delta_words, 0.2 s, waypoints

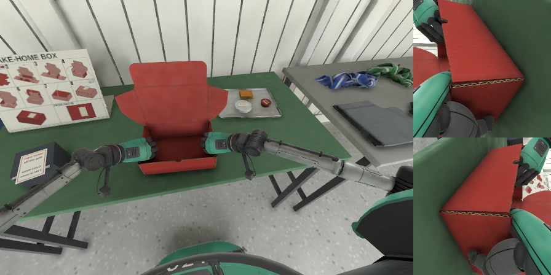R 31 523 391, -10 74 66, -99 0 -14, 6, tips 23 38 123, 21 58 124, 4 60 123, -12 59 121, -27 61 110. L -228 527 360, -13 75 65, -99 -3 -16, 9, tips 18 -36 123, 21 -58 123, 4 -61 124, -13 -59 122, -27 -61 109. Base. Head -11 46. Camera 558, 1 77 64, 100 -2 0

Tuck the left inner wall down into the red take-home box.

R right 1 down 1 tipaway 1 tipleft 1 open 1t498501500i499502500m500500500r500502500l500502500 L right 3 up 2 tipaway 2 cw 1 tipright 2 open 4t501503500i500499501m500498500r500497500l500497500 B500500500
